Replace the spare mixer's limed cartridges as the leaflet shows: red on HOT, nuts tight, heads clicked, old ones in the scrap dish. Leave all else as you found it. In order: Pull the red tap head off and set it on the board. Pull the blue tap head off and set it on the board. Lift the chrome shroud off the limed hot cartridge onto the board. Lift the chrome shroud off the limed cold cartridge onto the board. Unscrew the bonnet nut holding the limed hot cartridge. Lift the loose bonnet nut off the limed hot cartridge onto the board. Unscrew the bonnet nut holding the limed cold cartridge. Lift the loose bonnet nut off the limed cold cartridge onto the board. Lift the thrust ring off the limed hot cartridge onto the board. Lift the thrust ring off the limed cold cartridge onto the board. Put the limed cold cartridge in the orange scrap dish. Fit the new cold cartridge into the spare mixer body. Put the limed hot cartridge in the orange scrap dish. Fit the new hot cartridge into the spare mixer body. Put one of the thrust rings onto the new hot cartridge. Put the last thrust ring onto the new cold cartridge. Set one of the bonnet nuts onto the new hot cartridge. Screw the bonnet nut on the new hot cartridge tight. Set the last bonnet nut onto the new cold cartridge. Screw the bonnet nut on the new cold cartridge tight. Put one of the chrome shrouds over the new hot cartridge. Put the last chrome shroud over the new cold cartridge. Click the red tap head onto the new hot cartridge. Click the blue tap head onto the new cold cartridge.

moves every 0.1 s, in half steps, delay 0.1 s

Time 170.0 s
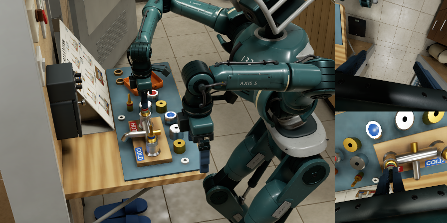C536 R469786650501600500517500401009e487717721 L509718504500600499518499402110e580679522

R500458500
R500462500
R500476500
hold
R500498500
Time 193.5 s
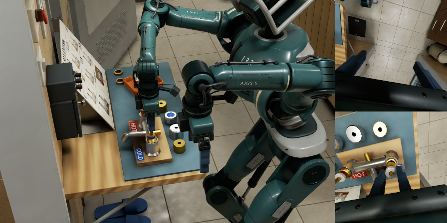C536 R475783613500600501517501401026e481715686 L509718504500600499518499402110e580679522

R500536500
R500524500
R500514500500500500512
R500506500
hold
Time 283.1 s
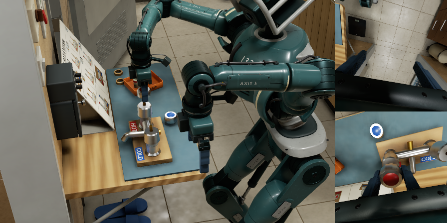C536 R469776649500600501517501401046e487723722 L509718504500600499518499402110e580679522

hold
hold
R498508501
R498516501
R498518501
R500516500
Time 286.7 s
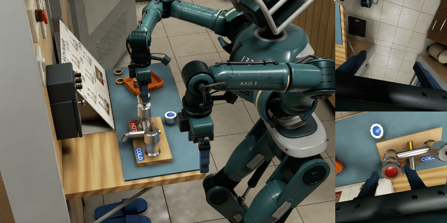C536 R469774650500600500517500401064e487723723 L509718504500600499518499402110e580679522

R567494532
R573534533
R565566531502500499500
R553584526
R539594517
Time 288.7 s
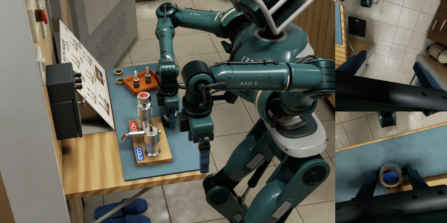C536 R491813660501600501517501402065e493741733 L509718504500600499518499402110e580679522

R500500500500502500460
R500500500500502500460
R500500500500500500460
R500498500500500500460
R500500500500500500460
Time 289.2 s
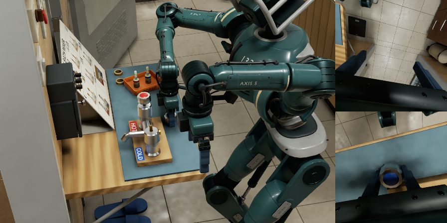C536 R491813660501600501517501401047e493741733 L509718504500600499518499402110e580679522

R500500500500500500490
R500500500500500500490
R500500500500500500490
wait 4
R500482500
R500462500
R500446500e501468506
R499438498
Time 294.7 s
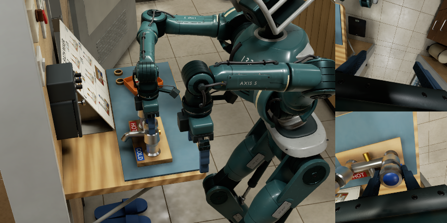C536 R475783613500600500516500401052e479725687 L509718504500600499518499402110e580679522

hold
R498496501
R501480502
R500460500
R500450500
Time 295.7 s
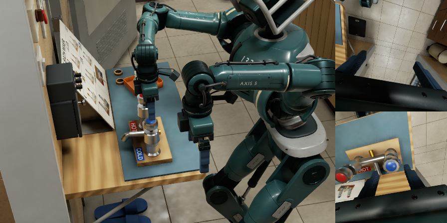C536 R476766613501600500516500401058e480718687 L509718504500600499518499402110e580679522

R563452511
R576472513
R571486514
R556492511502500499500
R531496506
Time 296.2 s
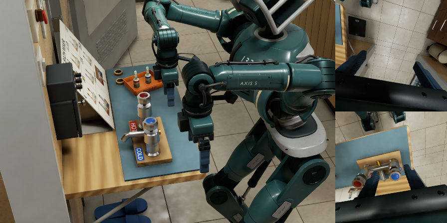C536 R493756616500600500516500401058e482711690 L509718504500600499518499402110e580679522

R510500501
hold
hold
hold
hold
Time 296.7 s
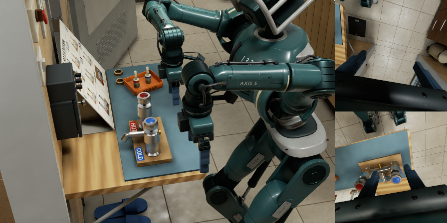C536 R495756616501600501516500401058e482710689 L509718504500600499518499402110e580679522

hold
hold
hold
hold
hold
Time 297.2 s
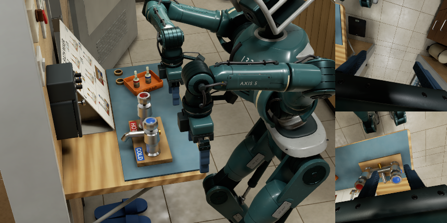C536 R495756616501600501516500401058e482710689 L509718504500600499518499402110e580679522

done
